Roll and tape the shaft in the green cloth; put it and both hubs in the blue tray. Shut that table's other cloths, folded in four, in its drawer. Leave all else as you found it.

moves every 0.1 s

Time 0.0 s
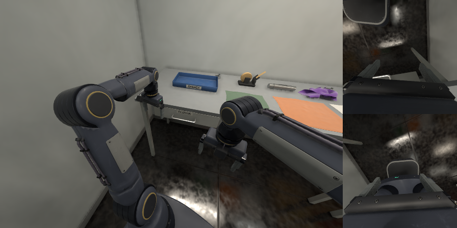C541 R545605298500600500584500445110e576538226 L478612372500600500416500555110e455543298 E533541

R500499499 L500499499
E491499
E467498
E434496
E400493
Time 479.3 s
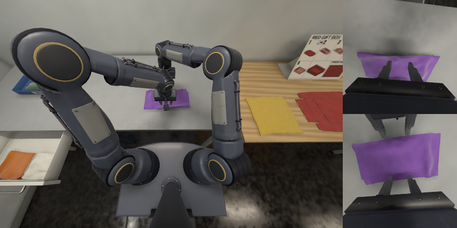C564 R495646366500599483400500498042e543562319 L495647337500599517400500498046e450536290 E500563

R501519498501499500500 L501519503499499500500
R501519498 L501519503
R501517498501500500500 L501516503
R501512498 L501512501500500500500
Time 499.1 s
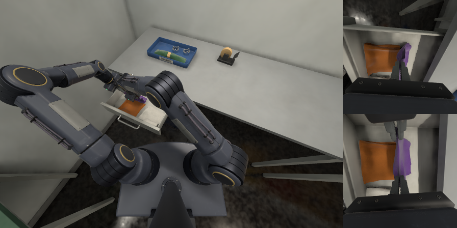C564 R444665360494596528541477588003e499569299 L420661371525596513540477589004e402563297 E500563

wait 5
R500499499
L500498499
hold
hold
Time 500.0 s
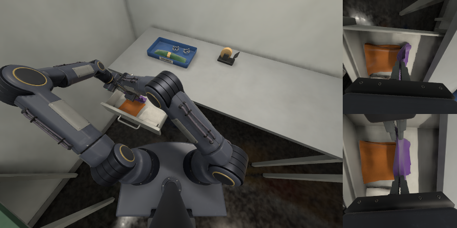C564 R444665360494596527541477588003e499569299 L420661371525596513540477589004e402563297 E500563

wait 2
R500501496 L500502496
R499503493 L498504493
R496507488 L495508487499500501500
R494510485499500500500 L493512483
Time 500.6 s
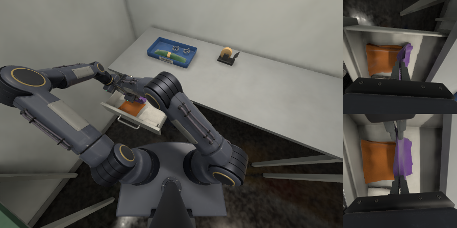C564 R443667358494596527541477588003e498569298 L419663368525596512541478589004e401563296 E500563

R493512482 L492514482
R493511482499500501500 L493514482499500500500
R493511483499500501500 L494514483
R494511484 L494514484499500501500
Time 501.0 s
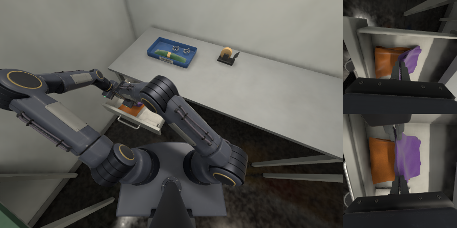C564 R440672351493596526541479589003e495571295 L416670361525596511541479589004e399564294 E500563

R494511485499500501500 L494513486499500501500
R495510486 L496512488
R497510489 L497511490
R497508491 L497510491
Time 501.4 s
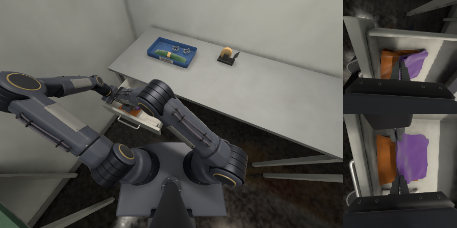C564 R437677346492597525541480589003e492573293 L414675357524597510541480589004e397565293 E500563

R498507493 L498509493
R499505495 L499507495
R500503497 L500503497
hold
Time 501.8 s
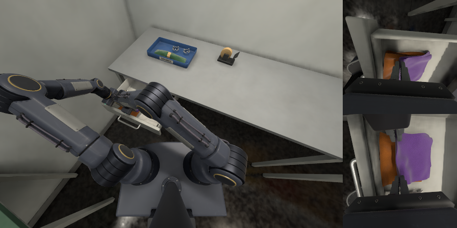C564 R437680344492597525541480589003e491574292 L413679355524597510541480589004e396567293 E500563

L501499499
hold
hold
R501499499500500500521 L501499499500500500520
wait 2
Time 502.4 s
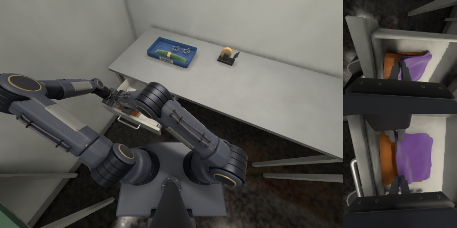C564 R436680344492597525541480589014e491574292 L413679355524597510541481589015e396567293 E500563

hold
hold
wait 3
R501495499 L500496499
R501490499499500501500 L500492499
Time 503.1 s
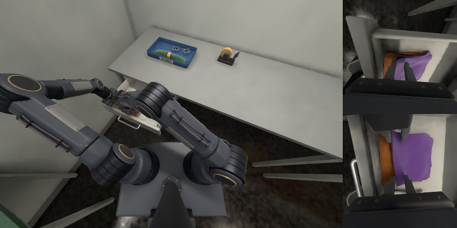C564 R437679344493597525541480589024e491574292 L413678354524597510541481589024e396566293 E500563

R501484499 L501487499499500501500
R502481499 L501483499
R504479498499500500500 L502481499
R507479498 L503480499499500500500
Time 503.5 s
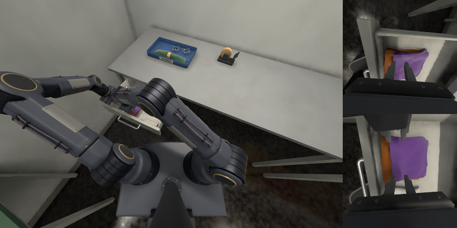C564 R437672343492597523541482589024e494569292 L413672354523597509541482589024e397563291 E500563

R512477498498500501500 L505478499498500501500
R517474497497500501500 L506474499497500501500
R522471496497500501500 L509471499497500501500
R524471495497500501500e522475497 L510469499497500501500
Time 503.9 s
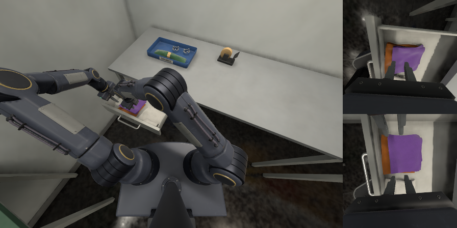C564 R443662342490597520541486590024e501560292 L415662354522597506541485590024e401557288 E500563

R522474497498500501500 L509472499497500502500
R519477497498500501500 L507477499
R514484497 L505484499
R509489498499500500500 L503489499499500500500
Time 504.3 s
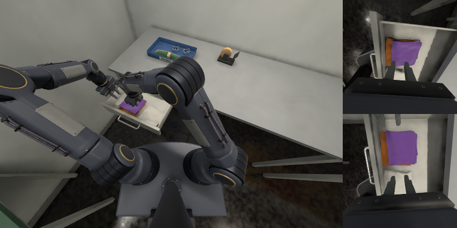C564 R451652342489598517542489590024e509552291 L417652354520598503541489590024e404552286 E500563

L502495499
R502498500
R501499499
hold
hold
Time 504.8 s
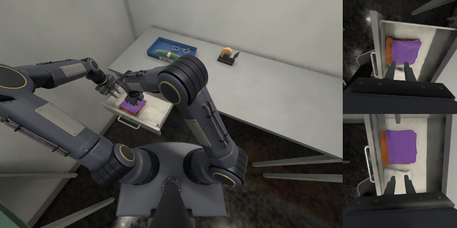C564 R452651341489598517542489590024e510551291 L418651354520598502541489590024e405552286 E500563

hold
R505498500500500500540 L501499495500499499476
R511497500500500500540 L501499490500498498500
R521495501499500500540 L500500481500496495500
R530494501499501500540 L501501473500494493500
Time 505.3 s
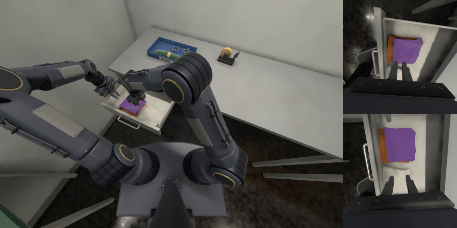C564 R456650342489598516541489590040e513549291 L418652350524597503538488592004e404551283 E500563

R538491502499502499540 L500503464500491491500
R542490501 L501503460500490489500
R546490502499501499500 L500503456500489488500
R546490502499501498500 L500503456500489488500
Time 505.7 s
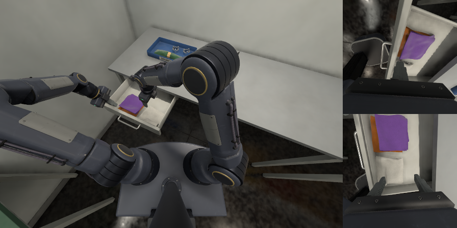C564 R473647343490598515543490590080e525542291 L418653335537592507523484596000e402547272 E500563

R546490503499501498500 L500503458500490488500
R545490503499501498500 L501505460499490488500
R545490502499502499500 L504510466499491490500
R546490502499502499500 L507516471500493491500
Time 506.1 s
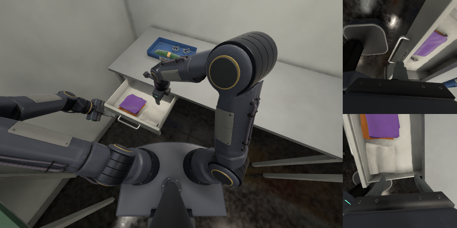C563 R491643344493599514544490589080e537537289 L418656319550585513506482598000e401546262 E500563

R547490503499501498500 L509521476500494493500
R546490503498501498500 L510523480499494494500
R546489502 L511524481499495494500
R546489502499502499500e523494490 L511524482500495494500
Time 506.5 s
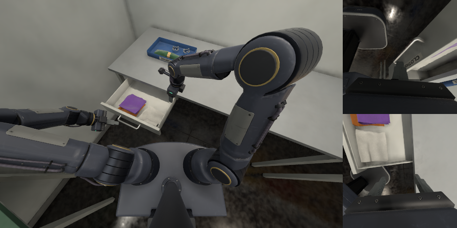C563 R510639346495599512546491589080e550534287 L422666310558580517495482598000e395551261 E500563

R545490501499502498500 L510524485500496495500
R545490502 L508523489500496496500
R546490503499501498500 L508522493
R547490502 L507521497
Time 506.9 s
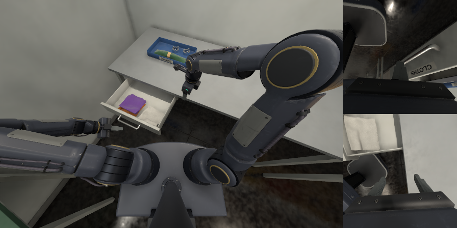C563 R529635347497599511547492588080e559532282 L425676305561576521489482598000e387560260 E500563

R545490502499502499500 L506519501
R545490502499502498500 L505517503
R540491503499501498500 L506512505
R535492502499501499500 L506507507
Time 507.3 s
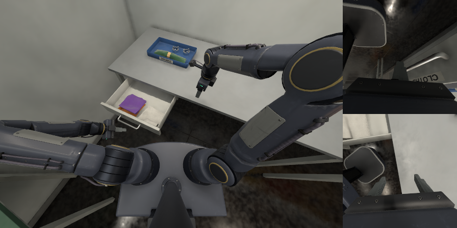C563 R547631349499600510549492587080e567532279 L427683307561576521489482598000e382567263 E500563

R524495500 L505502508
R516497500 L504500507
R507498500500500499500 L503499504
hold
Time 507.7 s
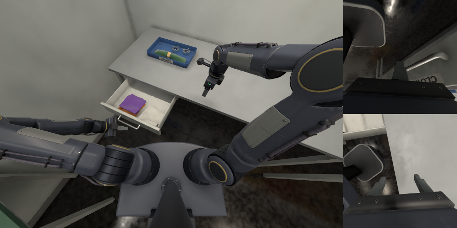C563 R554629349500600509549492587080e569532277 L429684310561576520489482598000e382568266 E500563

hold
hold
hold
hold
R500500499
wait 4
L500500500
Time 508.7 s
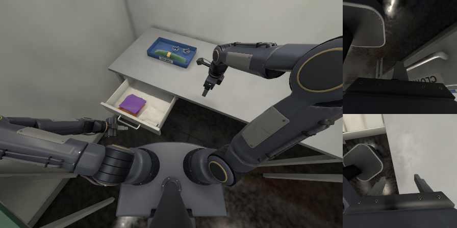C563 R554629349500600509549492587080e569532278 L429684310561576520489482598000e382568266 E500563

L501500502
L503499504
L505499507
R501500499 L506499510
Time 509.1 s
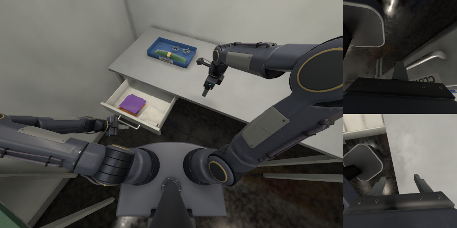C563 R554629349500600509549492587080e569532278 L430684312561576520489483598000e382569267 E500563

L507499514
L509499518
L511499522
L512499526
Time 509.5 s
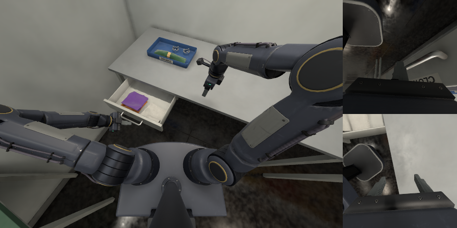C563 R554630349500600509549492587080e569532278 L434684320561577520490483598000e383570273 E500563

L514499529
L515499531
L515499533
L516499535
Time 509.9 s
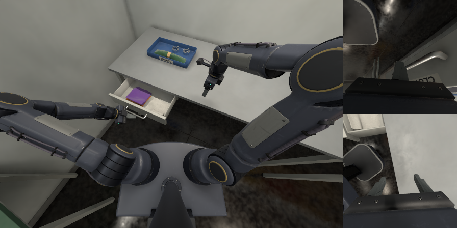C563 R554630349500600509549492587080e569532278 L440684333561576520490483598000e385573282 E500563

L517498537
L517498538
L517498537
L516498536e516505526
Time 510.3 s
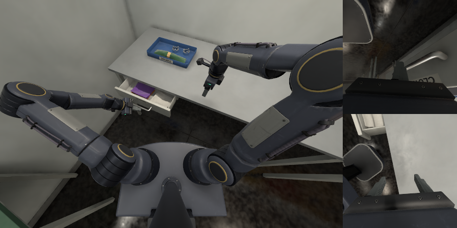C563 R554630349500600509549492587080e569532277 L447684348561577520490483598000e390575294 E500563

L515498535e516505525
L514498533e515506522
L513498530e514506520
L511498527
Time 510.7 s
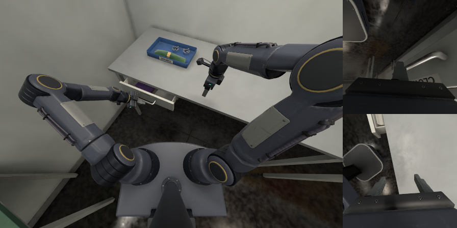C564 R554630349500600509549492587080e569532277 L453684361561577520490483598000e397578304 E500563

L510498524
L508498521
L506498516
L505498513
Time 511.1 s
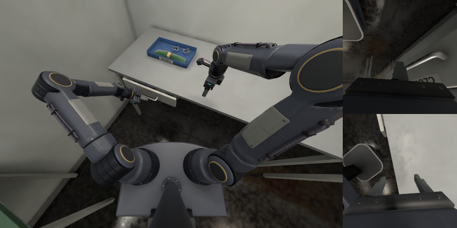C564 R554630349500600509549492587080e569532277 L457684369561577520490483598000e401580309 E500563

L503498509
L502498507
hold
hold
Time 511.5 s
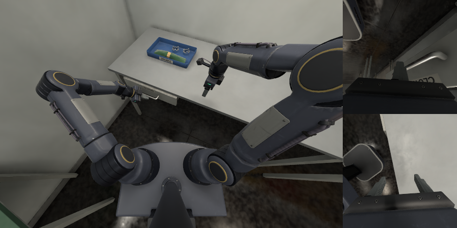C564 R554630349500600509549492587080e569532277 L458684371561577520490483598000e403580311 E500563

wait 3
L499498501
hold
L500498502502500499500
L500497504504499498500
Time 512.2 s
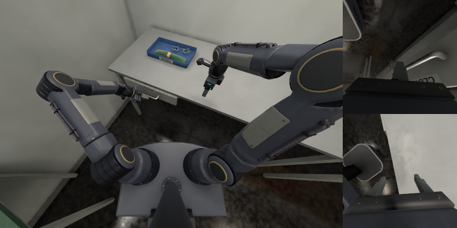C564 R554630349500600509549492587080e569532277 L458684372562576521490482598000e403581311 E500563

L501497506505499498500
L501497507505499498500
L502497507506500498500
L502496507506500497500
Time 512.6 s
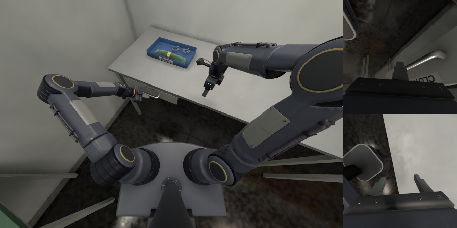C564 R554630349500600509549492587080e569532277 L459684374564573526489476596000e400584310 E500563

L501496506506499497500
L501496505505499498500
L500496504
hold
hold
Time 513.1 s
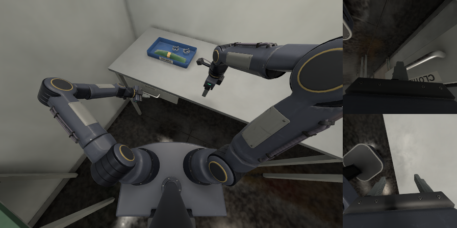C564 R554630349500600509549492587080e569532277 L460685375565570528489472595000e398587310 E500563

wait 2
L498495500
L496493494
L491491484
L488490474
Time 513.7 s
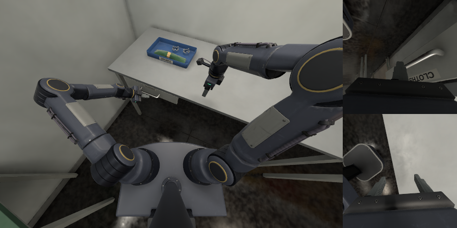C564 R554630349500600509549492587080e569532277 L458683373565570530488471595000e396585306 E500563

L486489470
L488484473499499502500
L489478477496495506500
L489474479493492510500
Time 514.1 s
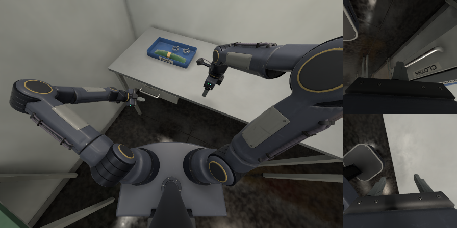C564 R554630349500600509549492587080e569532277 L453676362561573530486473595000e393575298 E500563

L490469481492491512500
L490466482492491514500
L489463482491490514500
L489462482491490514500
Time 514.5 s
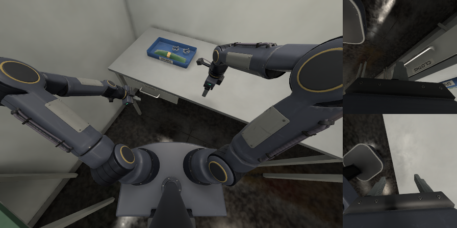C564 R554630349500600509549492587080e569532277 L448663355542586528477480595000e409551291 E500563

L489462483492490513500
L489461482492490514500
L488462481491490514500
L489464482491491513500
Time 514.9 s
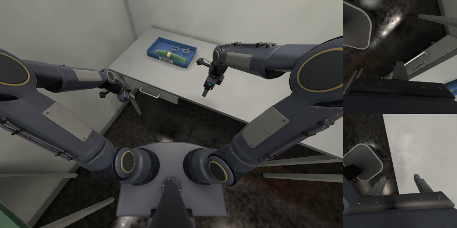C563 R554630349500600509549492587080e569532277 L443647347522595522466486593000e425536278 E500563

L489468484492491512500
L491472486493492510500
L493480490495495508500
L496488494497497505500
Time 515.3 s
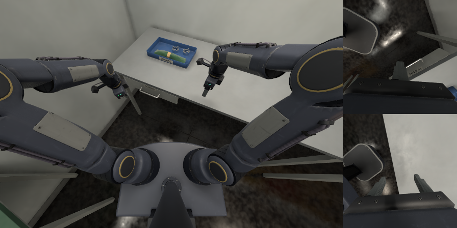C563 R554630349500600509549492587080e569532278 L439636342506599515458489590000e428532270 E500563

L498494497
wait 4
L500500499500500500540
L500500499500500500540
L500499499500500500540
